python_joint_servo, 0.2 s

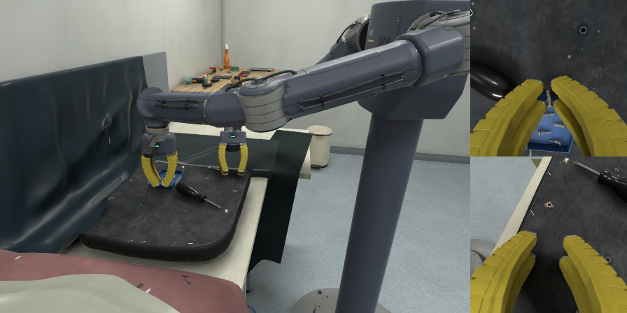R joints 36 29 -53 101 -121 71 -65, 521 3 95, 1 77 -64, 100 1 2, 30. L joints 73 11 -83 52 -139 102 101, 740 100 111, 0 6 -100, 100 2 0, 8. Camera 548 957 563, -3 -92 -39, -100 3 1
right.servo_j([0.621, 0.514, -0.919, 1.762, -2.116, 1.242, -1.140])
right.gripper.move(0.030)
left.servo_j([1.280, 0.184, -1.457, 0.904, -2.429, 1.778, 1.764])
left.gripper.move(0.008)

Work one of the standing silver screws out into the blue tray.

right.servo_j([0.618, 0.511, -0.921, 1.748, -2.113, 1.242, -1.146])
left.servo_j([1.283, 0.175, -1.458, 0.891, -2.427, 1.780, 1.760])
